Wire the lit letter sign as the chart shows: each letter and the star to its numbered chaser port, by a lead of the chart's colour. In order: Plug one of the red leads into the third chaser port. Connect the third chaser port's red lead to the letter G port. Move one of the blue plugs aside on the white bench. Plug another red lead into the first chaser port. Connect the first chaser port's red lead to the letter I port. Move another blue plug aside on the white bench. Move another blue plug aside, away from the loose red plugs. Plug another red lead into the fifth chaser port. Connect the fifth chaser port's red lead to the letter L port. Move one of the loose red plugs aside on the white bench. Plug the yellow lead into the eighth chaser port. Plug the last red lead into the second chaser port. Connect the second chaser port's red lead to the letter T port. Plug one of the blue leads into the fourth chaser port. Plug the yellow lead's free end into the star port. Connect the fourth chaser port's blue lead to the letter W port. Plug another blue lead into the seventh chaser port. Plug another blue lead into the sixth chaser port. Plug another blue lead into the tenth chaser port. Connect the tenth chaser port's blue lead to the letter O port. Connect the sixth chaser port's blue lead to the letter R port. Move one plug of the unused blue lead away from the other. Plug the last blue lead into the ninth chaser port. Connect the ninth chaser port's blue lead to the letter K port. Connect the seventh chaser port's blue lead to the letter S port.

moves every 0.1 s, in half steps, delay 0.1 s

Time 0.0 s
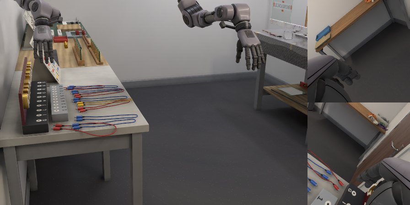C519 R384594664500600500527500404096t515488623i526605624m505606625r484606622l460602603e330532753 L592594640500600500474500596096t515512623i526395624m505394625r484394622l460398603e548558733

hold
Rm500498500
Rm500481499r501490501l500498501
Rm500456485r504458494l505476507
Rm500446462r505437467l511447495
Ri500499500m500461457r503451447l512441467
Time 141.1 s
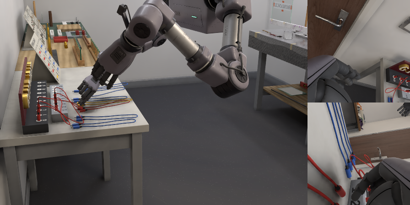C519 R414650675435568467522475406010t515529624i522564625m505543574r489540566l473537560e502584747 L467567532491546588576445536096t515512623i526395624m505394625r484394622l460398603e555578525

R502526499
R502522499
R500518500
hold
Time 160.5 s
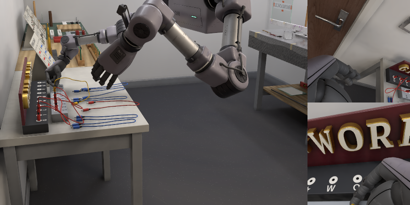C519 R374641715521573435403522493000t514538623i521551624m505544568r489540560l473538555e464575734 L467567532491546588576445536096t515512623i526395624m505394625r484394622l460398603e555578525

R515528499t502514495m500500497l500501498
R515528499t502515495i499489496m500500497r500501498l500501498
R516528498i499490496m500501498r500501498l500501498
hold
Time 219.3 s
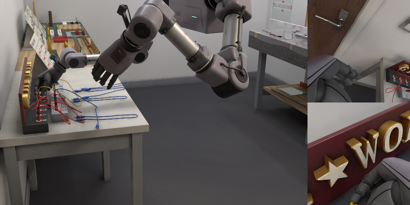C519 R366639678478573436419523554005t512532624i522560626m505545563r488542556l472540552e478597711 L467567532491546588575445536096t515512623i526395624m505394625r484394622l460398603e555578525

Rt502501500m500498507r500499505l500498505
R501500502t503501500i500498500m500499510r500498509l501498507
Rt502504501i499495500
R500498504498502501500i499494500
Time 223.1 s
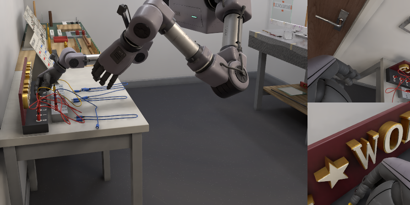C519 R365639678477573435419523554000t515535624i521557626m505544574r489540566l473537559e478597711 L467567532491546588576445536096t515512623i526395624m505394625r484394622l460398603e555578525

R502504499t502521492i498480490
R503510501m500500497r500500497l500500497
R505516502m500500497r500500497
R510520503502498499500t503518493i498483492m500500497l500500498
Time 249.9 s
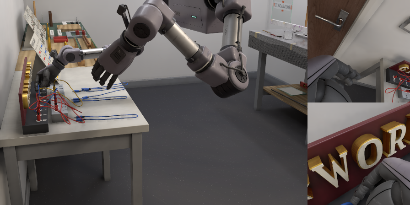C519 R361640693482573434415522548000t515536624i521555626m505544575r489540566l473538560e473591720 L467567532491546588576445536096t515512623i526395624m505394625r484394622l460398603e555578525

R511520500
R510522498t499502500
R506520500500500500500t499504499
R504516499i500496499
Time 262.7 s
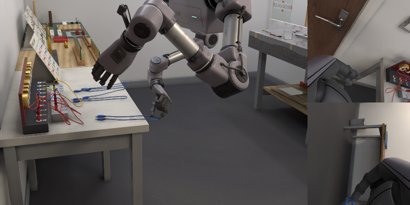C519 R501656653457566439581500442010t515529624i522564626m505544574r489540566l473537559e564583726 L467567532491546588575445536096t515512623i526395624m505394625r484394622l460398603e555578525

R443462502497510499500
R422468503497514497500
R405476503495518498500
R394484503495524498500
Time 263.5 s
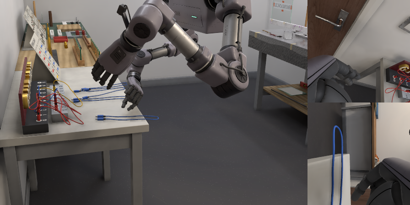C519 R468647654445566448563492423010t515529624i522564626m505544574r489540566l473537559e540587739 L467567532491546588576445536096t515512623i526395624m505394625r484394622l460398603e555578525

R423506488488554491500
R436506487488550491500
R446506486491548493500
R457506488492542495500
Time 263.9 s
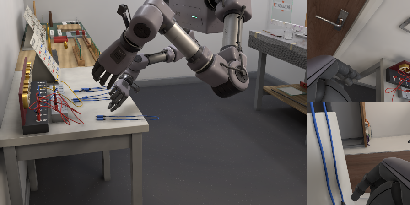C519 R451647653434566464532481407010t515529624i522564626m505544574r489540566l473537559e540593731 L467567532491546588575445536096t515512623i526395624m505394625r484394622l460398603e555578525

R470506488493534494500
R483504494497522497500
hold
hold
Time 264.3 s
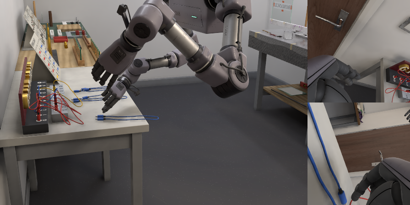C519 R444649651430568477508476403010t515529624i522564626m505544574r489540566l473537559e544598718 L467567532491546588576445536096t515512623i526395624m505394625r484394622l460398603e555578525

R501500502500500500500
hold
R497500499500502500500
R492502496497508499500
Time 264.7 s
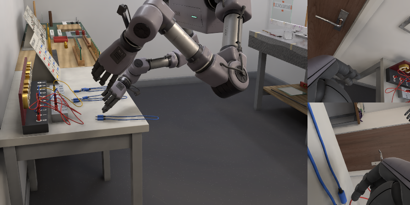C519 R444648651430568478508476403010t515529624i522564626m505544574r489540566l473537559e545598718 L467567532491546588576445536096t515512623i526395624m505394625r484394622l460398603e555578525

R487502494497514497500
R490502495497512499500
hold
hold
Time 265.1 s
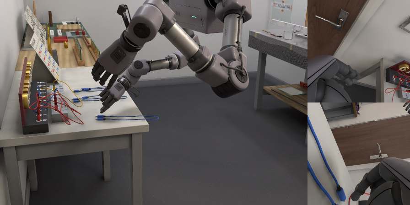C519 R442649651429568481500474403010t515529624i522564626m505544574r489540566l473537559e546599714 L467567532491546588576445536096t515512623i526395624m505394625r484394622l460398603e555578525

hold
R498510501
R494522502502502499500
R494528502
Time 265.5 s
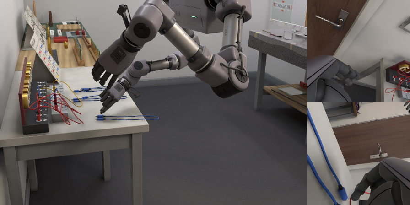C519 R442650651429568482500474403010t515529624i522564626m505544574r489540566l473537559e546599713 L467567532491546588576445536096t515512623i526395624m505394625r484394622l460398603e555578525

R496528500
R498524501
R498520501
hold
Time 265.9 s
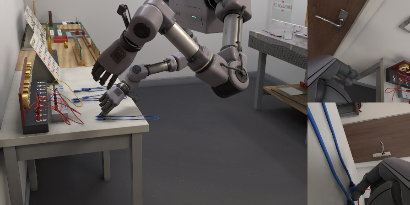C519 R441655651429568483499475403008t513531624i522564626m505544574r489540566l473537559e544600713 L467567532491546588576445536096t515512623i526395624m505394625r484394622l460398603e555578525

Rt503497501
R499508498t504496502
Rt505495502
Rt505497502i500497500
Rt504501501i500494500
Rt503503501i499494500
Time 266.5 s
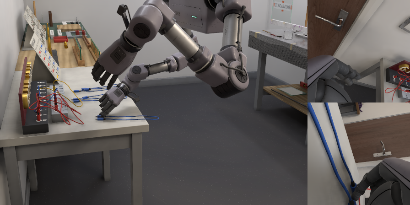C519 R441656651429568483499475403007t512532624i522564626m505544574r489540566l473537559e544600712 L467567532491546588576445536096t515512623i526395624m505394625r484394622l460398603e555578525

Rt503504501i499493500
R500510500499500498500t503505500i499492499
Rt503506500i499491499
R501510502t503503499i499493498
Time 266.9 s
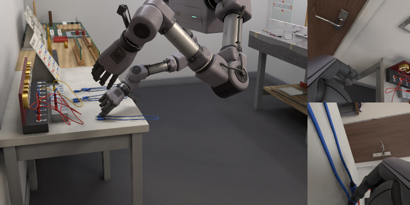C519 R441655651429568483499475403001t512535625i521559627m505544574r489540566l473537559e544600712 L467567532491546588576445536096t515512623i526395624m505394625r484394622l460398603e555578525

Rt503507498i499490496m500500499r500500499l500500499
R501508502t504511496i499486494m500500497r500500497l500500497
R501502502t503512496i499484494
R501492504m500500497r500500497l500500498
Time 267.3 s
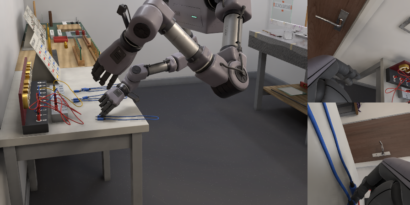C519 R441655651429568483499474403000t513536624i521558627m505544573r489540565l473537559e544600713 L467567532491546588576445536096t515512623i526395624m505394625r484394622l460398603e555578525

R501476502m500500497r500500497l500500498
R500466500t503509498i499490496m500500497l500500498
R500476500t503506499i499493498m500500497r500500497l500500498
R500490500m500500497r500501498l500501498
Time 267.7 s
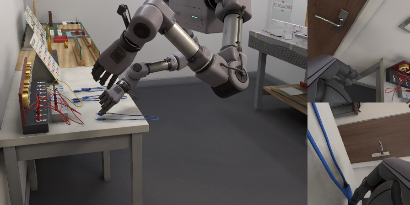C519 R441652651429569483499475403000t512536624i521556626m505544569r489540561l473537555e545599713 L467567532491546588576445536096t515512623i526395624m505394625r484394622l460398603e554578525

Rt503508498l500501499
Rr500501500l500501500
R500496500
R499482503498502494500t502507498i499494497m500500501
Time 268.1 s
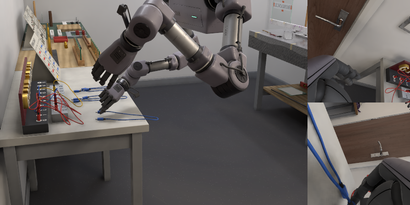C519 R441650651429569483499475403000t513535625i521556627m505544566r488541559l473538553e545599713 L467567532491546588576445536096t515512623i526395624m505394625r484394622l460398603e555578525

R497468503496504484500m500500502r500500501l500500501
R495458508494504472500t502506498
R493452515491506463500
R491448522489508453500
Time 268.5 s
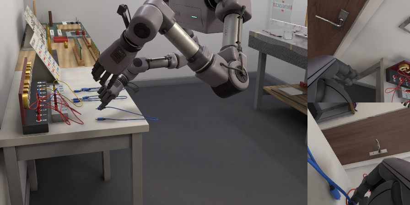C519 R441645652436575483494473404000t513535625i521557626m505544567r488541560l473539554e544599714 L467567531491546588575445536096t515512623i526395624m505394625r484394622l460398603e555578525

R491454527488510449500
R491462527487510447500
R491472527488510451500
R491478522490508457500
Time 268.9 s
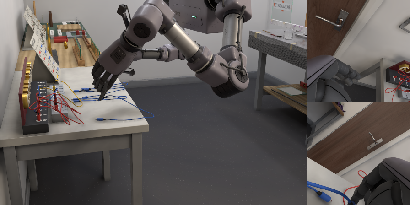C519 R440636656461590479480470407000t513535624i521556626m505544568r488541560l473539555e530596731 L467567532491546588576445536096t515512623i526395624m505394625r484394622l460398603e555578525

R494484519491508465500
R496492512494504479500
R500498504
hold
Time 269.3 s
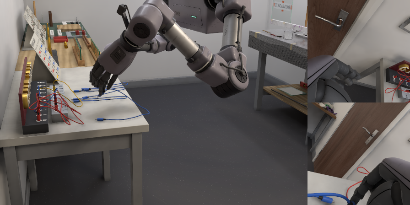C519 R440632661487596474466472410000t513535624i521556626m505544568r488541560l473539555e517589744 L467567532491546588576445536096t515512623i526395624m505394625r484394622l460398603e555578525

hold
B500499500
B500493495
B502480485
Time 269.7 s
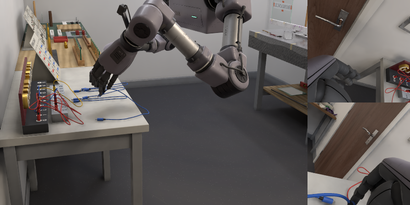C519 R440632661488596474466471410000t513535624i521556626m505544568r488541560l473539555e516588744 L467567532491546588576445536096t515512623i526395624m505394625r484394622l460398603e554578525

Rt501507499i500494499 B503465472
B504451462
B504443456
B504442456
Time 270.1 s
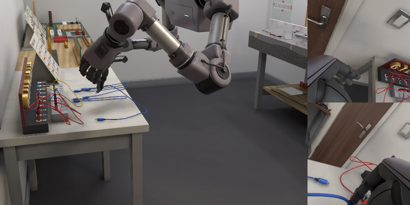C519 R434632679486596475459471413000t512535625i521557627m505544568r488541560l473539555e517588757 L453567548497546589578445531096t515512623i526395624m505394625r484394622l460398603e539578536

B503446459
B503456466
B502471477
R504502492 B501487489
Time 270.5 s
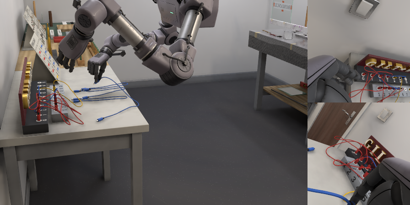C519 R428632713483596477450471418000t512535625i521557627m505544568r488541560l473539555e519588780 L431567581508546589581445521096t515512623i526395624m505394625r484394622l460398603e515578558

hold
hold
hold
hold
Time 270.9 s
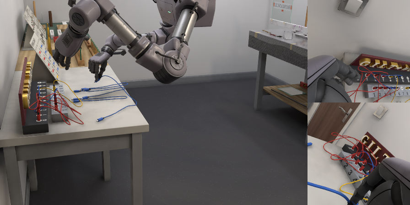C519 R428632718483596477448471420000t512535625i521557627m505544568r488541560l473539555e520588783 L428567586510546588581445520096t515512623i526395624m505394625r484394622l460398603e512578561

hold
hold
R484494497499502496500
R468488495498506490500
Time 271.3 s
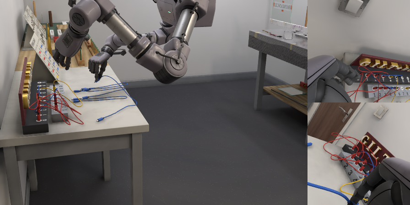C519 R428632717483596477448471420000t512536625i521557627m505544568r488541560l473539555e520588783 L428567585510546588581445520096t515512623i526395624m505394625r484394622l460398603e512578561

R450482491496508484500
R439482490495510481500
R425480487495512474500
R415480484493516469500
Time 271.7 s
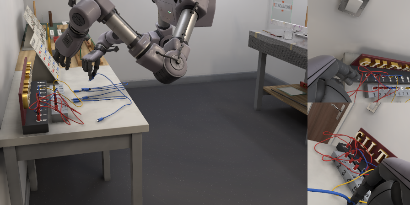C519 R419629716491596475441475423000t512536625i521557627m505544568r488541560l473539555e510593779 L428567585510546588581445520096t515512623i526395624m505394625r484394622l460398603e512578561

R408484481491520463500
R408490483492520460500
R410494480491520459500
R409498478492520460500t502508497i499492497
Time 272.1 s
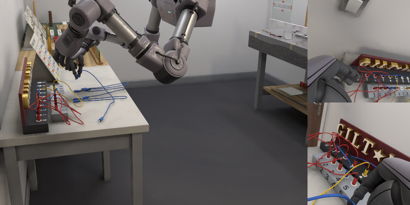C519 R401627712513594469427488433000t512536625i521557627m505544568r488541560l473539555e489599765 L428567586510546588581445520096t515512623i526395624m505394625r484394622l460398603e512578561

R406502477493520464500m500500499r500500499l500500499
R413506479495518468500t502509497i499491497m500500498
R430522483494516472500t503509498r500501498l500501498
R446538488495514476500m500501498
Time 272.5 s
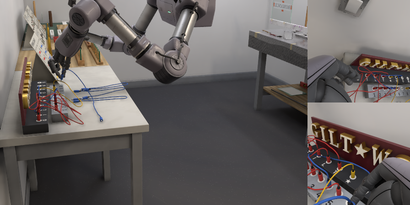C519 R385626708531587461418504443000t511536624i521556626m505544567r488541559l473539554e466596750 L428567585510546588581445520096t515512623i526395624m505394625r484394622l460398603e512578561

R468550495497512480500
R482550498498510484500
R492546501497508486500
R496534500499506492500
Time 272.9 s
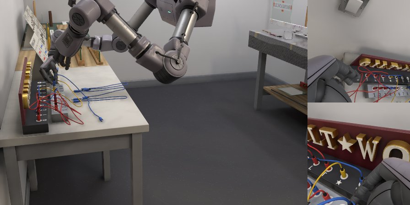C519 R375635705543577454415518451000t511536624i521556627m505545565r488542558l472540552e455590742 L428567585510546588581445520096t515512623i526395624m505394625r484394622l460398603e512578561

R498520501
Rt503507498i499492497
Rt503505499i500494498m500499501
R501500502m500499502r500499501l500499501
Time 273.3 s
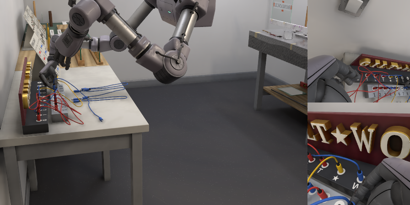C519 R375640705545575452415521453000t511536624i521556627m505545565r488542558l472540552e454589741 L428567585510546588581445520096t515512623i526395624m505394625r484394622l460398603e512578561

Rt503506498r500499502l500499502
Rt502507498m500500502
R499500498t503507498i499492497
hold
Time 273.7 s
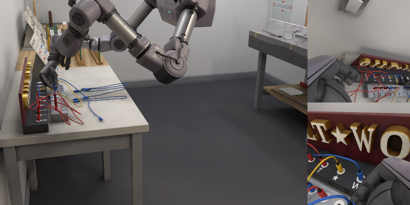C519 R375640705545575452414521453000t512535625i521556627m505544567r488541559l473539554e454589741 L428567585510546588581445520096t515512623i526395624m505394625r484394622l460398603e512578561

R499500498499500498500
hold
hold
hold
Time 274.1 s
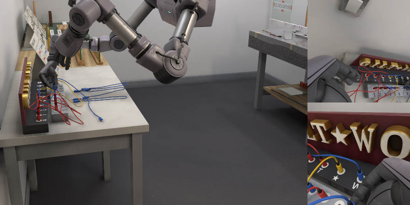C519 R375640705545575452415522453000t512535625i521556626m505544568r488541560l473539554e453589741 L428567585510546588581445520096t515512623i526395624m505394625r484394622l460398603e512578561

hold
R501504502496500500500t503508498i499492497
R501510504493500498500t503510498i499490497m500500499
R501510504493500498500m500500498r500500499l500501499
